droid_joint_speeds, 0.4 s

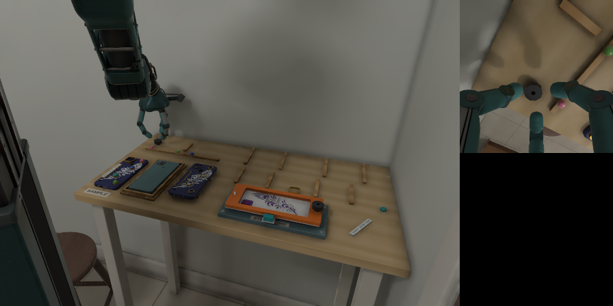R joints -75 34 54 -22 -53 -145, 257 520 45, 1 1 -100, -68 -74 -1, 41, tips 0 -28 152, 25 14 153, -25 14 153. Torso joints 745. Base. Camera 28 -495 483, 40 80 -46, 89 -45 0

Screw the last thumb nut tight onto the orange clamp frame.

[-0.01, 0.08, -0.18, 0.00, 0.07, -0.01, 0.73, 0.000, 0.000, 0.000, 0.000, 0.000, 0.000, 0.000, 0.000, 0.000, 0.000, 0.000, 0.000, 0.000]
